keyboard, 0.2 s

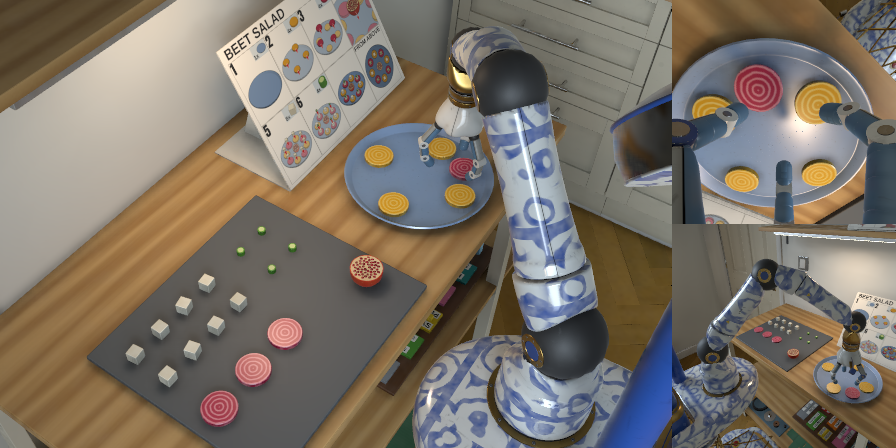R 225 1058 1101, 0 100 0, -46 0 -89, 75, tips 0 -46 146, 39 23 146, -39 23 146. Base. Camera 1127, 0 75 66, 100 0 0

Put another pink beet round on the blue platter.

> a31 r3 s36 e1
